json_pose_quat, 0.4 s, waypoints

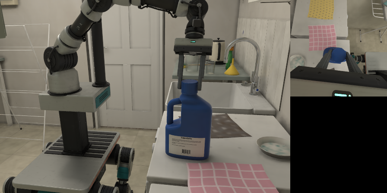R 223 579 269, 41 -6 -91, -13 -99 1, 57. Camera 1060 571 504, -94 -17 -31, -17 99 -2
{"arm": {"position": [0.223, 0.579, 0.269], "rotation": [0.018, 0.975, -0.060, 0.212], "gripper": 0.057}}

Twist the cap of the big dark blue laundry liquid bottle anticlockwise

{"arm": {"rotation": [0.015, 0.975, -0.068, 0.212], "gripper": 0.088}}
